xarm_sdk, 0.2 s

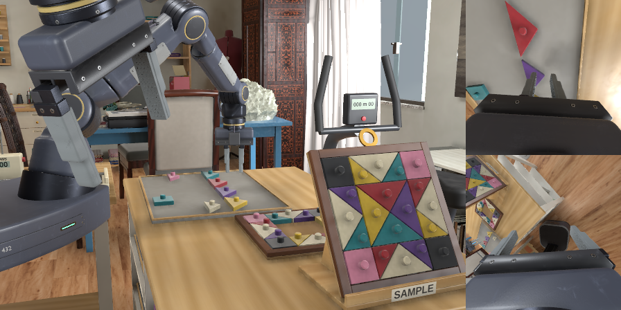R 602 -236 1125, 0 39 -92, 4 -92 -39, 110. L 229 653 881, 0 0 -100, 86 51 0, 28. Base. Camera 919 -591 1197, -48 86 -19, 87 49 -1
right.set_servo_cartesian([602.5, -235.9, 1125.1, -157.1, -0.8, 2.2])
right.set_gripper_position(850)
left.set_servo_cartesian([228.5, 652.8, 881.1, -179.8, -0.1, 120.5])
left.set_gripper_position(217)
base.move(0.0, 0.0, 0.0)

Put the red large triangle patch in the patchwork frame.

left.set_servo_cartesian([183.9, 676.5, 878.2, -179.8, -0.1, 133.5])
base.move(0.1, 0.0, 0.0)
